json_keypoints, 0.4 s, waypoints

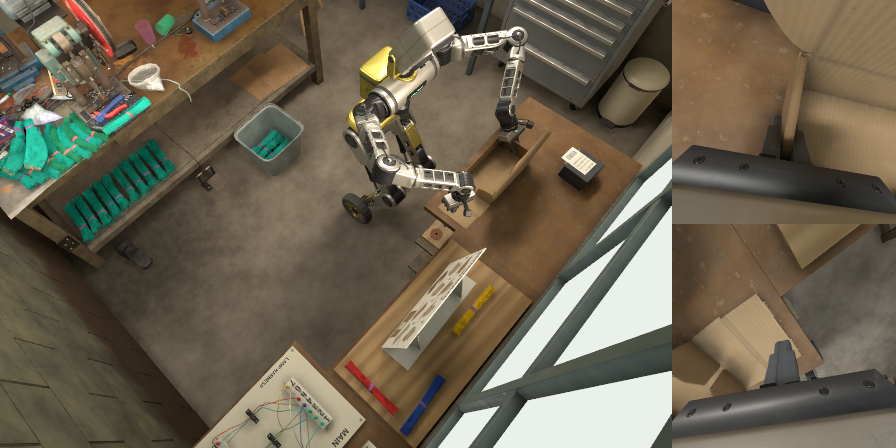R 500 -200 73, 0 0 -100, -35 -94 0, 0. L 511 224 29, 56 0 -83, 1 -100 0, 9. Base. Camera 792 -1040 1697, -33 27 -91, 71 70 -5
{"right": {"points": [500.3, -199.5, 193.0, 503.3, -190.4, 73.0, 496.2, -209.1, 73.0]}, "left": {"points": [443.8, 223.8, 128.1, 511.0, 209.6, 28.6, 510.7, 238.6, 28.5]}, "base": [0.0, 0.0, 0.000]}

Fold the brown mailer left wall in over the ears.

{"right": {"points": [505.8, -217.5, 142.1, 504.7, -207.7, 22.1, 506.2, -227.7, 22.1]}, "left": {"points": [442.1, 223.5, 122.1, 510.6, 213.8, 23.6, 510.5, 234.3, 23.5]}}
